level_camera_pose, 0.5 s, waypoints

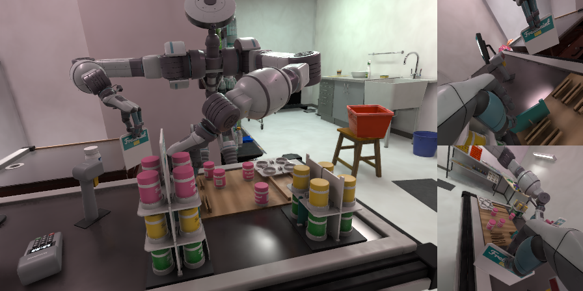R -361 245 972, 8 100 -3, 87 -8 -48, 0, tips 21 48 153, 30 67 154, 7 67 154. L -132 340 701, -7 100 1, 100 7 -4, 14, tips 21 -40 153, 29 -75 155, 6 -75 155. Camera 469, -2 31 95, 100 7 0
R410561493508600497587492452000t500500500i500500500m500500500 L467585425493600501600507496014t500500500i500500500m500500500

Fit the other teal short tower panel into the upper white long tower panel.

Rt502515495i499489496m500494497 L467593425492600501600508496015
